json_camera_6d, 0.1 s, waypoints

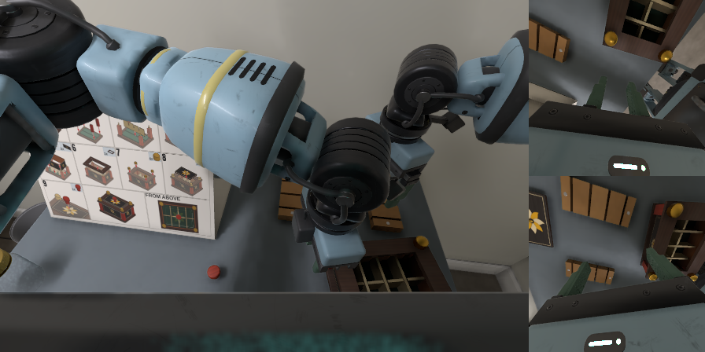R 213 7 498, 0 65 76, 35 72 -61, 100. L 83 122 411, -1 64 77, 13 76 -63, 36. Base. Head 0 50. Camera 541, 0 -64 -77
{"right": {"position": [0.213, 0.007, 0.498], "rotation": [0.937, -0.265, 0.226, 0.348, 0.716, -0.606], "gripper": 0.100}, "left": {"position": [0.083, 0.122, 0.411], "rotation": [0.991, -0.096, 0.088, 0.130, 0.763, -0.633], "gripper": 0.036}, "base": [0.000, 0.000, 0.000], "head": [-0.001, 0.871]}

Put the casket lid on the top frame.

{"right": {"position": [0.212, 0.009, 0.496], "rotation": [0.938, -0.265, 0.225, 0.347, 0.717, -0.604], "gripper": 0.100}, "left": {"position": [0.084, 0.125, 0.409], "rotation": [0.991, -0.097, 0.087, 0.131, 0.766, -0.629], "gripper": 0.036}, "base": [0.027, 0.018, 0.064], "head": [0.002, 0.870]}
